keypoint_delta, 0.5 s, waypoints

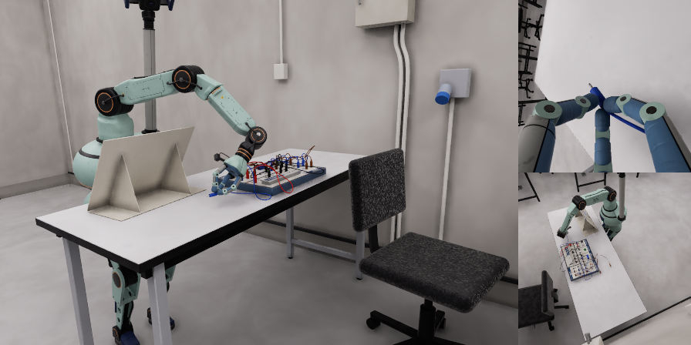R -158 369 1281, -56 67 -49, 55 74 39, 6, tips 0 -17 146, 8 3 143, -8 1 142. Base. Camera 1174, -1 23 97, 100 3 0

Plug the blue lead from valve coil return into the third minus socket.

R512384568559527479564508467t500499500i491499496m508500496 B500500500
